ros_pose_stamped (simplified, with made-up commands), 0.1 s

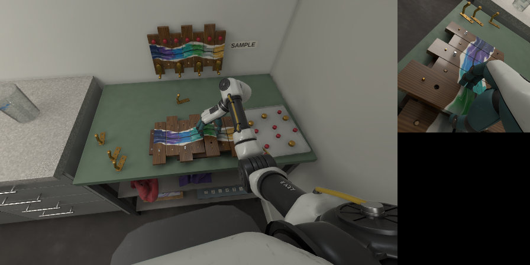R 489 -173 58, -17 5 -98, 14 99 3, 49, tips 15 14 124, 24 78 125, 6 79 126, -10 43 56, -22 41 51. Base. Head -14 54. Camera 64 -21 685, 57 -14 -81, -24 -97 0
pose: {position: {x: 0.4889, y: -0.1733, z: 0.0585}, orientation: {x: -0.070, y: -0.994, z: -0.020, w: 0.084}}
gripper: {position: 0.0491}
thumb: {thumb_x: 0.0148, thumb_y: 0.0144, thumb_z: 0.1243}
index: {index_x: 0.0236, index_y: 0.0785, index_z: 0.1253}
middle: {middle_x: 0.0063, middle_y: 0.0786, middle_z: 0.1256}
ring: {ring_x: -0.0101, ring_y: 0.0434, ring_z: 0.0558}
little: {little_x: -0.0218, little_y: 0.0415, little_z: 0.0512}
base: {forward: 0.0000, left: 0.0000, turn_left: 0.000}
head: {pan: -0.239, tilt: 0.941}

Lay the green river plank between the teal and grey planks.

pose: {position: {x: 0.4882, y: -0.1728, z: 0.0527}, orientation: {x: -0.070, y: -0.994, z: -0.020, w: 0.085}}
gripper: {position: 0.0341}
thumb: {thumb_x: 0.0161, thumb_y: 0.0326, thumb_z: 0.1221}
index: {index_x: 0.0225, index_y: 0.0692, index_z: 0.1242}
middle: {middle_x: 0.0068, middle_y: 0.0694, middle_z: 0.1239}
ring: {ring_x: -0.0102, ring_y: 0.0437, ring_z: 0.0555}
little: {little_x: -0.0212, little_y: 0.0406, little_z: 0.0520}
base: {forward: -0.0001, left: 0.0000, turn_left: 0.000}
head: {pan: -0.241, tilt: 0.941}
